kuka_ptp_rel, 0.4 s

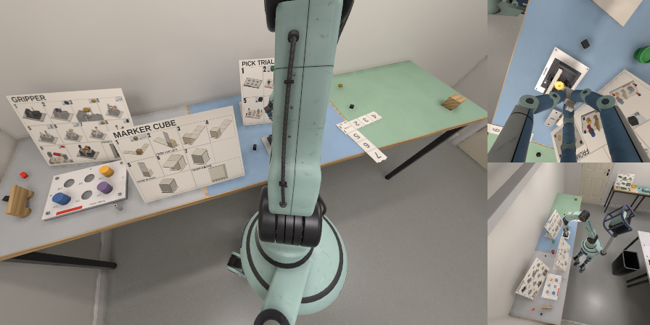R joints 71 20 115 11 41 -34, 133 -417 165, 0 -2 -100, 71 -70 2, 10, tips 0 -13 146, 11 6 146, -11 6 146. Torso joints 274. Base. Head -63 57. Camera 4 148 708, 25 -48 -84, -89 -46 0

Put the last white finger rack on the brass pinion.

PTP_REL {A1 0.13, A2 3.35, A3 0.49, A4 0.83, A5 -2.61, A6 -1.04}
GRIP(0.0)
